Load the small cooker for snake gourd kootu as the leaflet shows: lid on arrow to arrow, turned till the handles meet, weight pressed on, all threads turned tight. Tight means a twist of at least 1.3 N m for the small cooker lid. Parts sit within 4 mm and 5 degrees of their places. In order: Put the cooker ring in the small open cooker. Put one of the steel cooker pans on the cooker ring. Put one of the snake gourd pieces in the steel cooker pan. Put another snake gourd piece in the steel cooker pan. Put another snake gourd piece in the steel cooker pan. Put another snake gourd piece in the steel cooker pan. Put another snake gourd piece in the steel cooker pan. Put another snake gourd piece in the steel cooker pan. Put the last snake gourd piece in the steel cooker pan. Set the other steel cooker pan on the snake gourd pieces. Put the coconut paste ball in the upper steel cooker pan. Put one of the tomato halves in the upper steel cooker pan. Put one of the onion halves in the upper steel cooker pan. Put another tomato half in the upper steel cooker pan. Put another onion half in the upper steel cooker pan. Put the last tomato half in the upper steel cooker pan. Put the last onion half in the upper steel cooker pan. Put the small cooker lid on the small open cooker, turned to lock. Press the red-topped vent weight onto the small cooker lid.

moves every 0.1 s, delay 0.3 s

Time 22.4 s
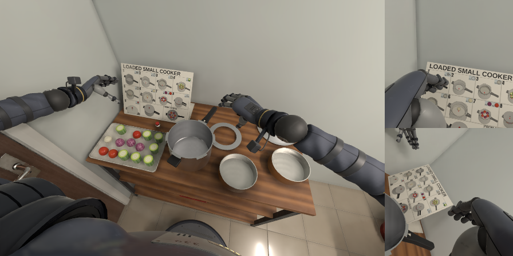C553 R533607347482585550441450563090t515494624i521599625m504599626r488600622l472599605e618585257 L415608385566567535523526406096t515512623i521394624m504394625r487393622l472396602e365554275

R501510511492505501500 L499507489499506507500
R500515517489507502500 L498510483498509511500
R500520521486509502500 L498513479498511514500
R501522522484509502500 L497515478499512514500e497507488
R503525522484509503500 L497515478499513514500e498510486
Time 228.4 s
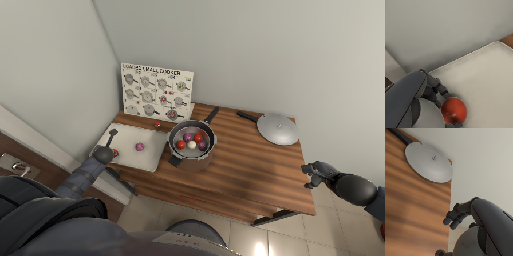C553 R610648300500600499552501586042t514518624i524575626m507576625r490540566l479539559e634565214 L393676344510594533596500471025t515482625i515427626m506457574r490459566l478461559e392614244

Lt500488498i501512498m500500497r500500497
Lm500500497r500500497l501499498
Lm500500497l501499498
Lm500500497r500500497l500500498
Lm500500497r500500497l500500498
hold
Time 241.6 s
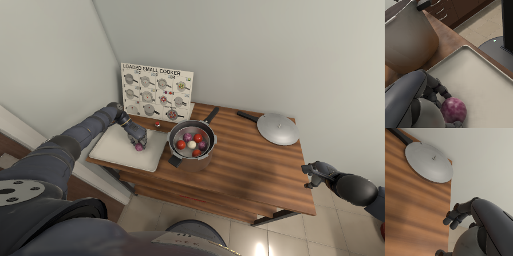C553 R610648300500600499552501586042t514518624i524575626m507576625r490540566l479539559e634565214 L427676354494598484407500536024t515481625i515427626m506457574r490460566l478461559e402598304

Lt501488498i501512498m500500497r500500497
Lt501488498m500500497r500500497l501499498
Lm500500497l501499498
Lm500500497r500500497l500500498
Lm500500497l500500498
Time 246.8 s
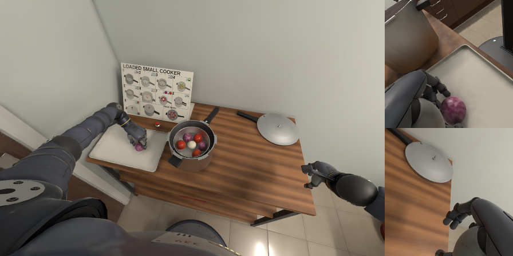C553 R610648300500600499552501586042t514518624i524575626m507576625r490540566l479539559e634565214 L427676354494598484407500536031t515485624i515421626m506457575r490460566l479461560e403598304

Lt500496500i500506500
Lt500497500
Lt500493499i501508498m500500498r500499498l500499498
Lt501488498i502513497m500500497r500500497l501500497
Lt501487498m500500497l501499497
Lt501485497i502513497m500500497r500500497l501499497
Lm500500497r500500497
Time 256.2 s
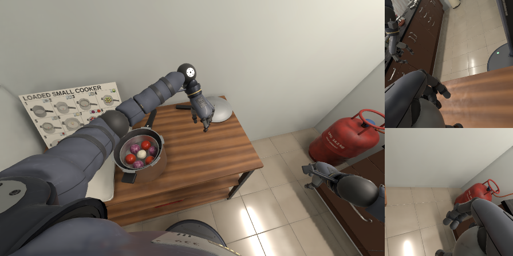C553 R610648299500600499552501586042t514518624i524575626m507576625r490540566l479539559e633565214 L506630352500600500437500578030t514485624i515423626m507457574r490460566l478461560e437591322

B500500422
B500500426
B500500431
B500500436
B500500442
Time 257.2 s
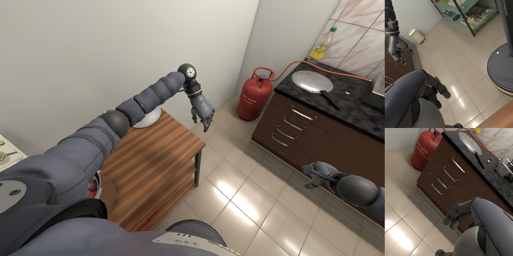C553 R610648299500600499552501586042t514518624i524575626m507576625r490540566l479539559e633565212 L506630352500600500437500578030t514485624i515422626m507457574r490459566l478461560e438591323

B500500491
R499499501 L499500500
R499499501
hold
hold
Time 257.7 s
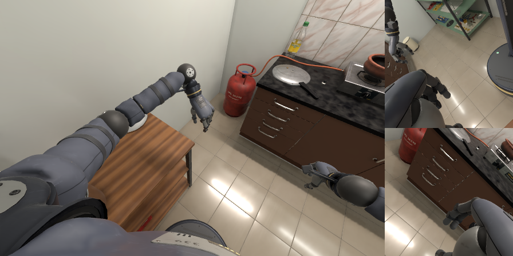C553 R610648299500600499552501586042t514518624i524575626m507576625r490540566l479539559e633565214 L506630352500600500437500578030t514485624i515423626m507457574r490459566l478461560e436591322

L500500500t501500500i501499500
L497501501500498500500t501503500i501496500
L492502502499495501500i500496500
L484503504499490501500t500503500
L478505506498486502500
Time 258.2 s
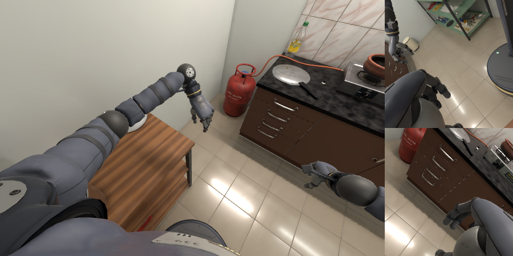C553 R610648300500600499552501586042t514518624i524575626m507576625r490540566l479539559e633565214 L506630352500600500437500578031t515485624i515422626m507457574r490459566l478461560e436591322

L474507507498483502500
L473507507498482502500
L472507507497482502500
L471507508497482502500
L471507508497481501500
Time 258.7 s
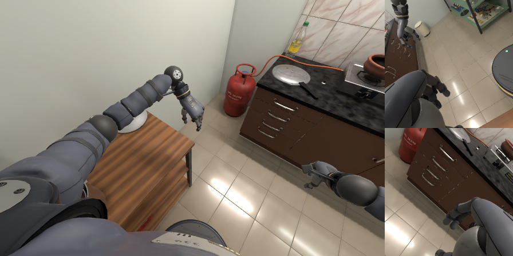C553 R610648300500600499552501586042t514518624i524575626m507576625r490540566l479539559e634565214 L496633355498600497420500561035t515488624i515419626m507457574r490459566l478461560e428593319

L471507508497481501500
L471507507497482501500
L471508508497482501500
L471508508497482501500
L471507508497481500500
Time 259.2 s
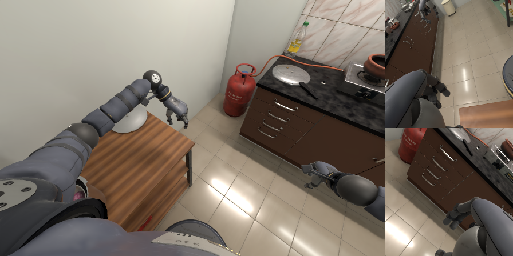C553 R610648300500600499552501586042t514518624i524575626m507576625r490540566l479539559e634565214 L478637360498599489404501526035t515488624i515419626m507457574r490459566l478461560e411595312

L471507507497481500500
L471507507496482500500
L471507508496482500500
L471508508497482500500e481495487
L471508507497481499500
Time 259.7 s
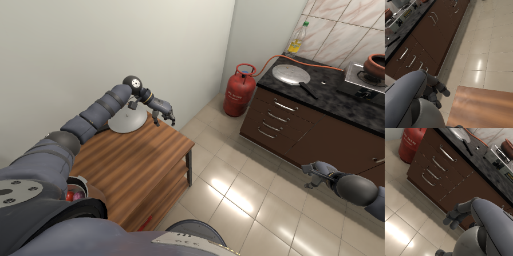C553 R610648300500600499552501586042t514518624i524575626m507576625r490540566l479539559e634565214 L464641363501599483400501495035t515488624i515419626m507457574r490459566l478461560e402595306

L470507507497481499500
L470507507497482499500
L471508507497482499500
L471508508497481498500
L471507508498481498500
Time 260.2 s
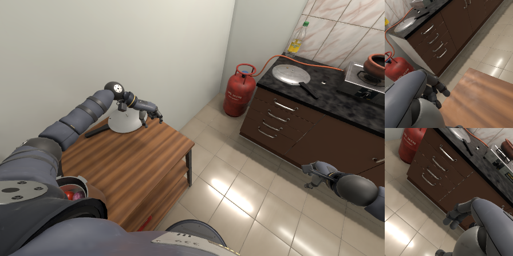C553 R610648300500600499552501586042t514518624i524575626m507576625r490540566l479539559e634565214 L447645368510597478409500458035t515488624i515418626m507457574r490459566l478461560e392593297

L470507507498482498500
L470507506498482498500
L470508507498482498500
L471508507498482498500
L471507507498481498500
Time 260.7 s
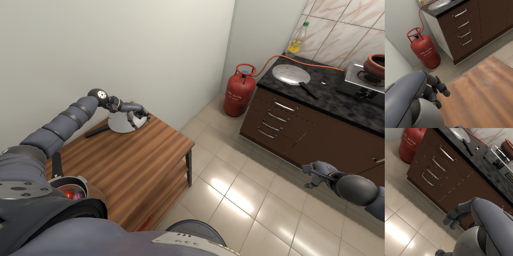C553 R610648300500600499552501586042t514518624i524575626m507576625r490540566l479539559e634565214 L432649372522595479429501430035t515488624i515418626m507457574r490460566l478461560e385592291

L471507506498481497500
L471508506498482497500
L470508506499482497500
L470508506499481497500e494496492
L471507506499481497500
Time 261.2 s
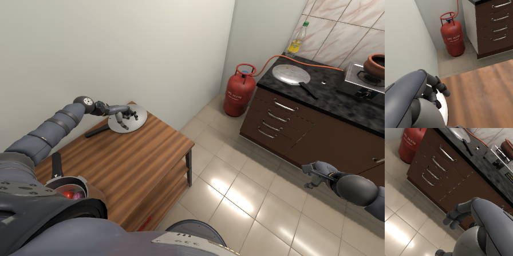C553 R610648300500600499552501586042t514518624i524575626m507576625r490540566l479539559e634565214 L416653376533593485457500410035t515488624i515418626m507457574r490459566l478461560e382591286

L471507506499482497500
L471508506500482497500
L471508506500481497500
L472508506500481497500
L471507506500482497500
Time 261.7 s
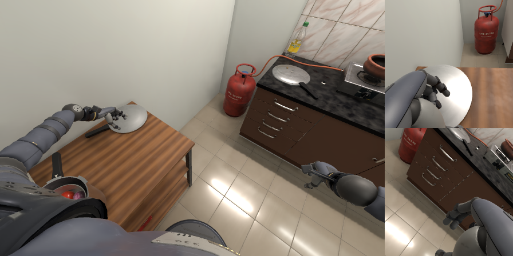C553 R610648300500600499552501586042t514518624i524575626m507576625r490540566l479539559e634565214 L402657379541591495487500401035t515488624i515418626m507457574r490459566l478461560e380591283

L471508506501482497500
L472508506501481497500
L472508505501481497500
L472507505501482497500
L474507505501483497500
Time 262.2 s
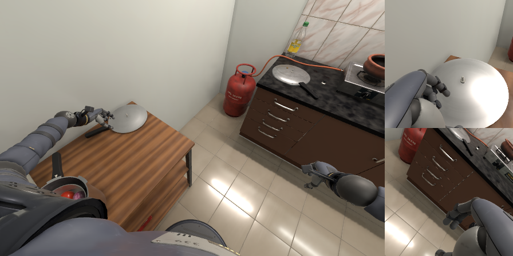C553 R610648300500600499552501586042t514518624i524575626m507576625r490540566l479539559e634565214 L387661383546588511522500402035t515488624i515418626m507457574r490459566l478461560e380592280

L477506505501485498500
L482505504501488499500
L488503503501492499500
L493502502501495500500
hold
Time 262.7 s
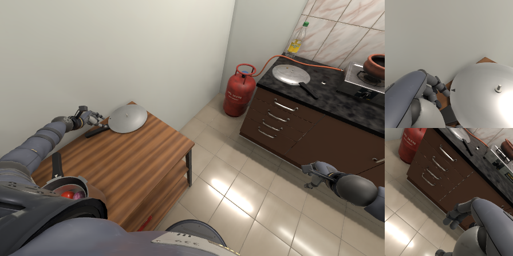C553 R610648299500600499552501586042t514518624i524575626m507576625r490540566l479539559e634565214 L372665387545585527552500415035t515488624i515418626m507457574r490459566l478461560e381594281

L499500500500499500500
hold
hold
hold
hold
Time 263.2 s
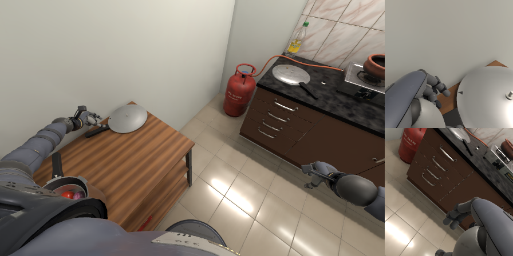C553 R610648300500600499552501586042t514518624i524575626m507576625r490540566l479539559e634565214 L370665387544585530557500418035t515488624i515418626m507457574r490459566l478461560e381594282

Le498497501
L501500500
hold
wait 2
L500503500
L500508499
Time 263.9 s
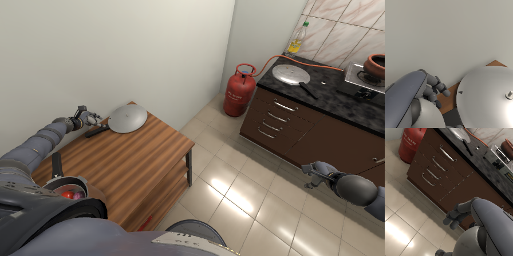C553 R610648300500600499552501586042t514518624i524575626m507576625r490540566l479539559e634565214 L370665387544585530557500418035t515488624i515418626m507457574r490459566l478461560e381593282

L501516499
L501522499
L500522500
L500518500
L500513500
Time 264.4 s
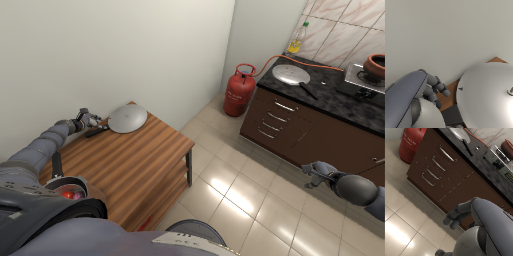C553 R610648300500600499552501586042t514518624i524575626m507576625r490540566l479539559e634565214 L370670387544585530557500418035t515488624i515418626m507457574r490459566l478461560e383596283

L500508499
hold
L500502500
Lt500495500i500504500
Li500505500
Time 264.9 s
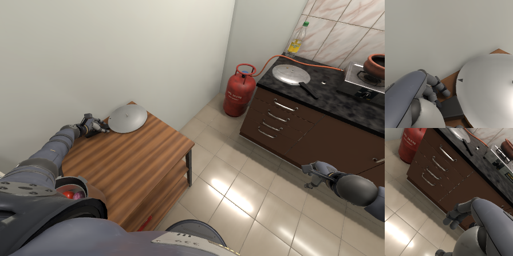C553 R610648299500600499552501586042t514518624i524575626m507576625r490540566l479539559e634565214 L370677387544585530557500418035t515488624i515418626m507457574r490460566l478461560e391602287

Li500505500
Lt499495500i500505500
Li500506500
Lt499496500i500506500
Lt499496500i500506500
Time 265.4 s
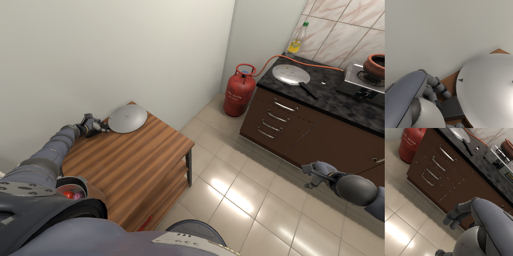C553 R610648300500600499552501586042t514518624i524575626m507576625r490540566l479539559e633565214 L370677387544585530557500418029t516484625i515423626m507457574r490460566l478461560e391602288

Lt499495500i500506500
Lt499495500i500502500
Lt499495500
L501502499t499499499i500504499
Lt501479494i503524493m500500499r500500499l501499499
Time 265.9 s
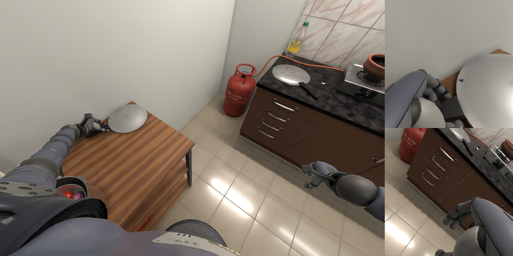C553 R610648300500600499552501586042t514518624i524575626m507576625r490540566l479539559e633565214 L370677387544585530557500418022t516480625i515428626m507457574r490460566l478461560e391602288

Lt503459483i507543480m500500497r500500497l501500497
Lt507447471i511553467
Lm500500497r500500497l501500497
Lm500500497r500500497
Lt506451473m500500497l501499498
Lm500500497r500500497l500500498
hold
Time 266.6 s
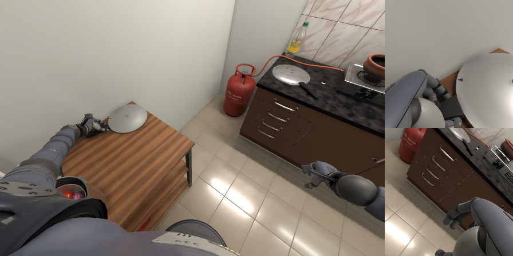C553 R610648300500600499552501586042t514518624i524575626m507576625r490540566l479539559e633565215 L370678387543585530556500417017t516475624i515429625m507457571r490460563l479461557e391602288

Lm500500497r500499497l500500498
hold
L499500500m500500497r500499497l500499498
L499494500
L499487500
L501477497500504499500t506454474i512556467m500499499r500499498l500499499
L505470493500509499500
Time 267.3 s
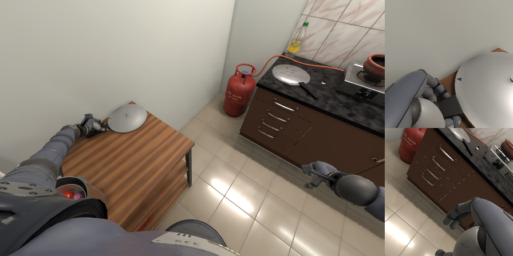C553 R610648300500600499552501586042t514518624i524575626m507576625r490540566l479539559e633565214 L371678387543585530556501417016t516474623i514428624m507457565r490458559l479460553e391602287

L508471489501513499500
L510475485501517499500t505456475i512558466m500499499
L511478484501519498500
L511479485501519498500
L511480485501519498500
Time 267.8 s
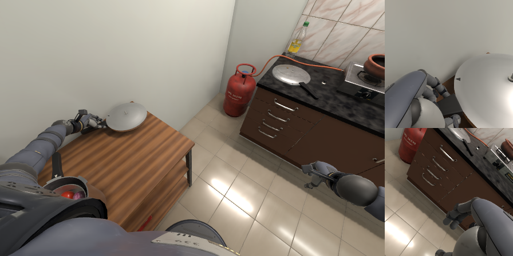C553 R610648299500600499552501586042t514518624i524575626m507576625r490540566l479539559e634565214 L373667384546585524546500411016t516471623i514425624m507456563r490457557l478459551e383596281

L511479485501519498500
L511479485501518498500e493491499
L511480484500518498500e493490500
L511481484500519498500e495491502
L511480485500519498500
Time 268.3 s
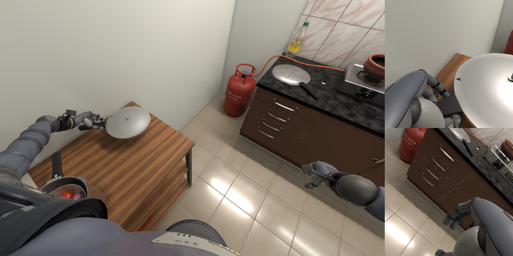C553 R610648299500600499552501586042t514518624i524575626m507576625r490540566l479539559e634565214 L379657375552585507513500401016t516471623i514425624m507455562r490457557l478459551e378592276

L511480485500518498500
L511480485500518498500
L512480485499519498500
L512480485499519498500
L512480484499518498500
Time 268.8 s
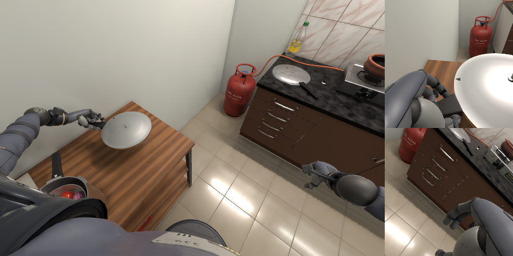C553 R610648299500600499552501586042t514518624i524575626m507576625r490540566l479539559e634565214 L384647366552584488479500402016t516471623i514425624m507455562r490457557l478459551e375587276

L512481484499518498500
L512480485499519498500
L512481485499519498500
L512481485499518498500
L512482485499517499500t504456476
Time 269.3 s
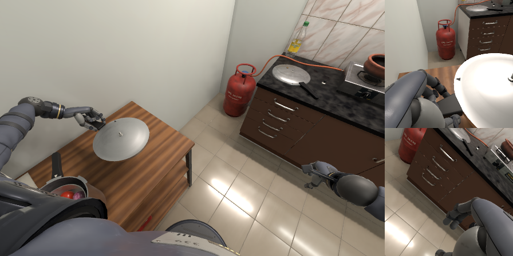C553 R610648299500600499552501586042t514518624i524575626m507576625r490540566l479539559e634565214 L390637357546584471447500415016t516471623i514425624m507455562r490457557l478459551e374583278

L510484487499514499500
L508487490499511499500
L506491493499508498500
L503494496499505499500
L502497498499502499500
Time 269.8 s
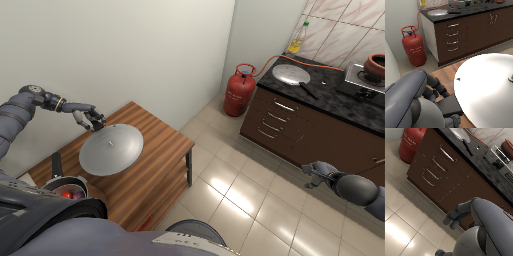C553 R610648299500600499552501586042t514518624i524575626m507576625r490540566l479539559e634565214 L396628349535583457423500437016t516471623i514425624m507455562r490457557l478459551e373580281

hold
L500498499498500498500
hold
hold
hold
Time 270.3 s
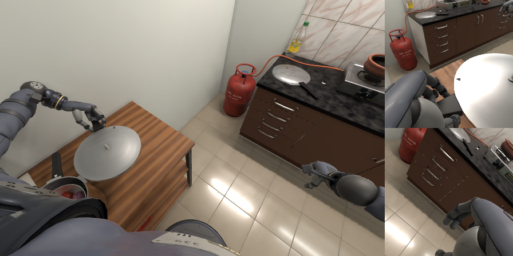C553 R610648299500600499552501586042t514518624i524575626m507576625r490540566l479539559e634565214 L398626347531583454417500444016t516471623i514425624m507455562r490457557l478459551e373579281

hold
hold
L501498498
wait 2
Lt503456476
hold
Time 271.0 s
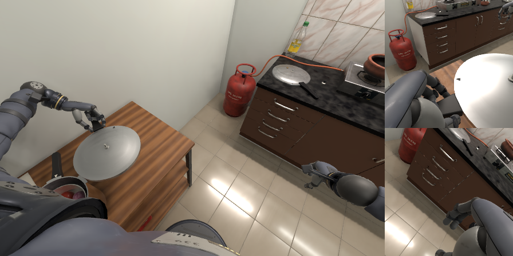C553 R610648299500600499552501586042t514518624i524575626m507576625r490540566l479539559e634565214 L398626347532582453417500444016t516471623i514425624m507455562r490457557l478459551e374579282

B500500503
B500500514
L500499500 B500500530
R499500500 L498499499 B500500546
R498499501 B500500557
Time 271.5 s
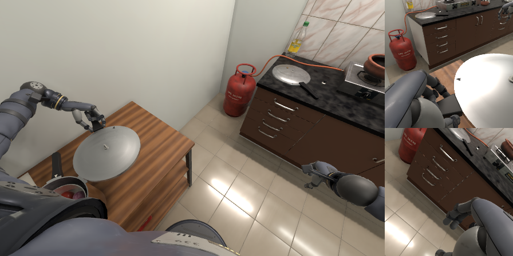C553 R610648299500600499552501586042t514518624i524575626m507576625r490540566l479539559e634565215 L398626347532582453417500444016t515471623i514425624m507455562r490457557l478459551e373579280

L498499498 B500500566
B500500571
R500500500 B500500572
B500500569
B500500562
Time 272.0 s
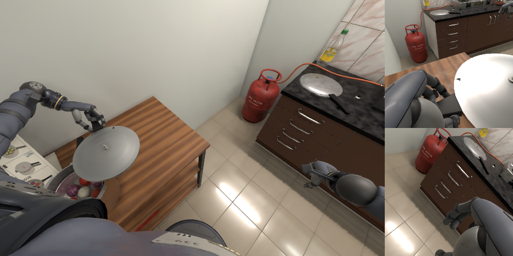C553 R610648300500600499552501586042t514518624i524575626m507576625r490540566l479539559e634565214 L397626347532582453417500444016t515471623i514425624m507455562r490457557l478459551e374579281

B500500553
R501500499 B500500540
B500500526
R502500498 L502498500 B500500511
R502501498 L503498501
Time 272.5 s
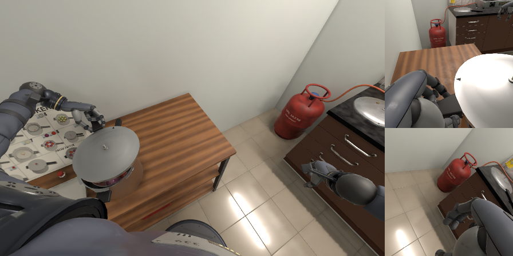C553 R610648300500600499552501586042t514518624i524575626m507576625r490540566l479539559e634566214 L397626347532582453417500444016t515471623i514425624m507455562r490457557l478459551e374579281

hold
R501500499
hold
hold
hold
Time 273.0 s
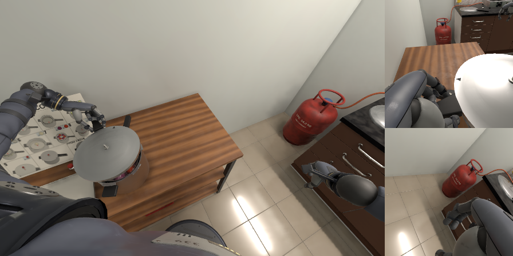C553 R610648300500600499552501586042t514518624i524575626m507576625r490540566l479539559e634565214 L398626347532582453417500444016t515471623i514425624m507455562r490457557l478459551e374579282

hold
L502503500500501500500
L504508499502502500500
L505514499503502501500
L505517499504503501500
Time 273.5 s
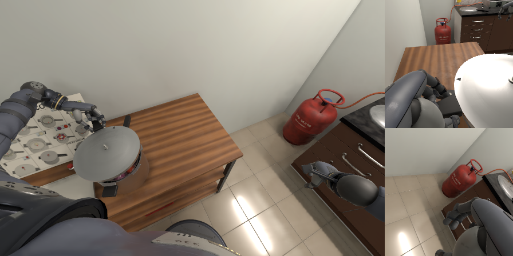C553 R610648299500600499552501586042t514518624i524575626m507576625r490540566l479539559e634565214 L398626347532582453417500444016t515471623i514425624m507455562r490457557l478459551e374580282

L505515499503502500500
L503512499501501500500
L501509499
L500506500
L499503501
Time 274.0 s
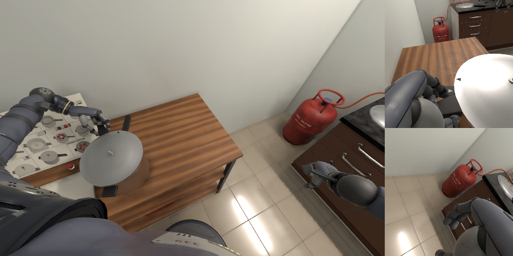C553 R610648299500600499552501586042t514518624i524575626m507576625r490540566l479539559e634565214 L400634347529586457415502447016t515471623i514425624m507455562r490457557l478459551e375583281

L499501502
L499500502
L499499501
L499501500499500499500
L500504500498500498500
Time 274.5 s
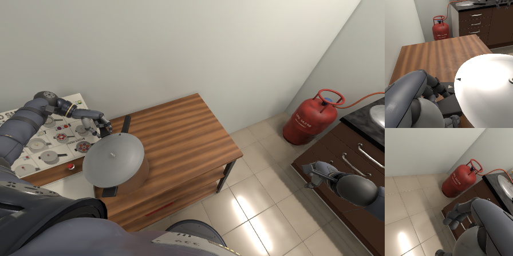C553 R610648299500600499552501586042t514518624i524575626m507576625r490540566l479539559e634565214 L400638347528586458415502447016t515471623i514425624m507455562r490457557l478459551e376585282

L500505500497500498500
L500505501497500498500
L501505500497500498500
L501504499
hold
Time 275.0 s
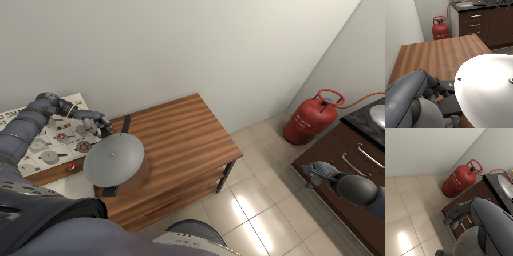C553 R610648299500600499552501586042t514518624i524575626m507576625r490540566l479539559e634565214 L399640348529585456415502447016t515471623i514425624m507455562r490457557l478459551e378586284

hold
L502499501499502499500
L504499502499504499500
L506499504499506499500
L507499504499507500500
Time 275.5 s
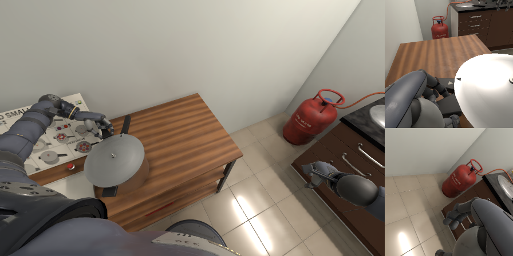C553 R610648299500600499552501586042t514518624i524575626m507576625r490540566l479539559e634565214 L399642348530584454415502447016t514471623i514425624m507455562r490457557l478459551e380588286

L507499503500506500500
L505500502500504500500t503466485i509549479
L503500501500503500500t501487497i503518497
L503500501501502500500t500501500i500499500
L503500501502502501500t500501500i500497500
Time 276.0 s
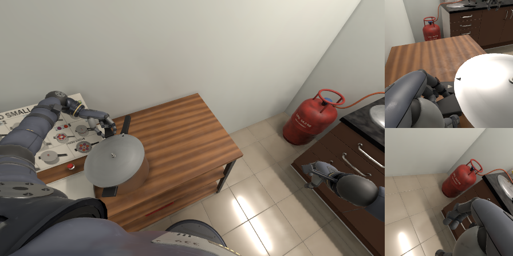C553 R610648299500600499552501586042t514518624i524575626m507576625r490540566l479539559e634565214 L402642350525584452410502456016t514471623i514425624m507455562r490457556l478459551e383589291

L504500501503503501500t499501499i500495500
L504500501503503502500t499501499i500495500
L505500502503502502500t499516500i500488501m500501505r500501502l500500503
L504500503503502502500t500526500i501481501m500502507r500502506l500501503
L504500503504503501500t500536498i501477499m500502508r500501505l501502506
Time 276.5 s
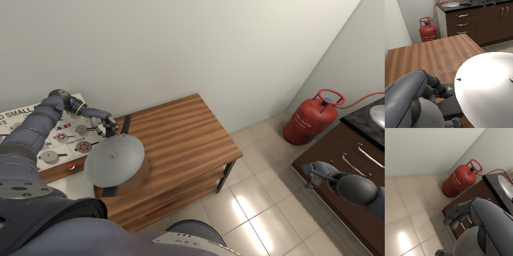C553 R610648300500600499552501586042t514518624i524575626m507576625r490540566l479539559e634565214 L403642351522586454408502460023t515477624i514422625m507455562r490457556l478459551e383589291

L504499502504503501500t501525498i501484498m500500506
L503499502503502502500t501511498m500499505r500500502l500500503
L503499502503502502500t501500500r500500502l500500502
L503500502504502501500t500498501r500500502l500500502
L503500502504503501500r500500502
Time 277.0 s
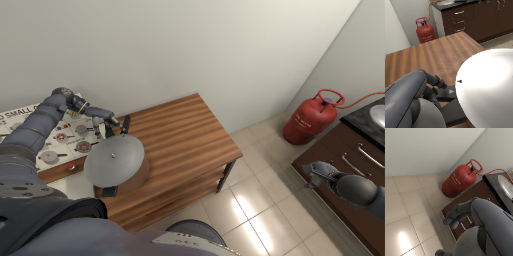C553 R610648299500600499552501586042t514518624i524575626m507576625r490540566l479539559e634565214 L405642352518589458407502464071t515513623i515396624m507457571r490459562l479461557e383589290

L503500501503503502500
L504500502503502502500r500501501
L504500502503502501500r500501501
L504500502503502501500
L504500502504503501500r500500501
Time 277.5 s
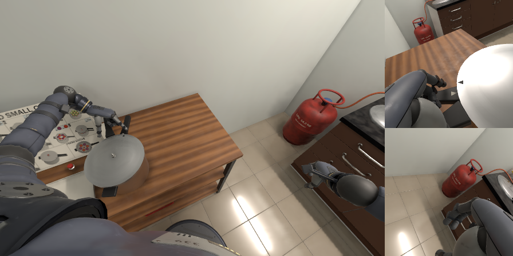C553 R610648299500600499552501586042t514518624i524575626m507576625r490540566l479539559e634565214 L407642353512592464405500469072t515512623i515395624m507456574r490459565l478461559e382589289

L503499502504503501500
L503499501503502501500
L502500501502501501500
L501500500
hold
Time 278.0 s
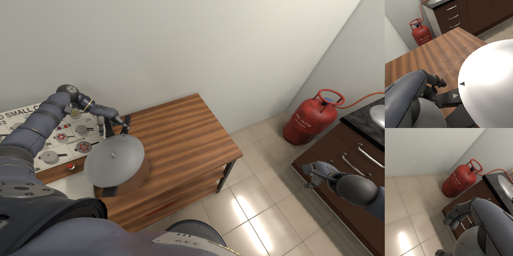C553 R610648299500600499552501586042t514518624i524575626m507576625r490540566l479539559e634565214 L409642355509595469404500473072t515512623i515395624m507456574r490460566l478461559e382589289

hold
hold
hold
L499500500
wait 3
L501501501500500502500
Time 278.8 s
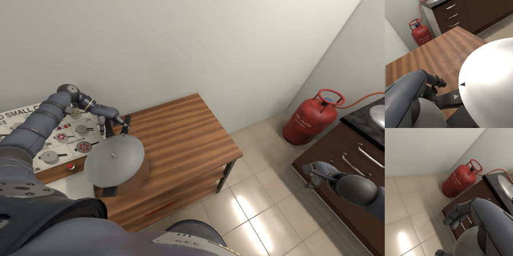C553 R610648299500600499552501586042t514518624i524575626m507576625r490540566l479539559e634565214 L409642355508595470403500474072t515512623i515395624m507456574r490460566l478461559e382589289

L501502501499500504500
L502503501498500507500
L502504501498500509500
L502505500498500509500
L501504500498500508500
L501503501498500506500
